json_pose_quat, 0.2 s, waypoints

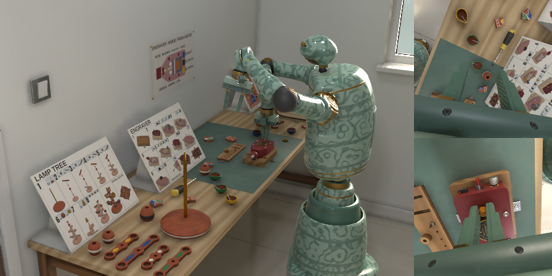R 353 -79 95, 1 0 -100, -96 26 -1, 11. L 456 333 375, 20 18 -96, 98 -1 20, 43. Base. Camera 117 2371 1079, 20 -91 -38, -98 -21 1
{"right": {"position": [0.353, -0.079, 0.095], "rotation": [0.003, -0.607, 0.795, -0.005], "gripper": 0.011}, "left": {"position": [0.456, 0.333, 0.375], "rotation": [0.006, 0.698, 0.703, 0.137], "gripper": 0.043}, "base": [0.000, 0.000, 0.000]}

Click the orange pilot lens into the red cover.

{"right": {"position": [0.353, -0.079, 0.092], "gripper": 0.008}, "left": {"position": [0.456, 0.332, 0.375]}}
